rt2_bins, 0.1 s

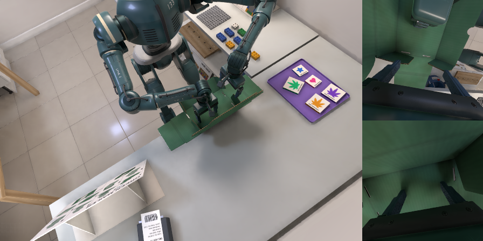R 458 -3 816, 11 0 -99, 3 -100 0, 88. L 427 146 904, -14 0 -99, -99 -1 14, 109. Base. Camera 875 -248 1765, -44 11 -89, 51 85 -14

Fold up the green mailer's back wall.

0 128 128 128 128 128 128 51 127 128 128 128 128 128 0 128 128 128
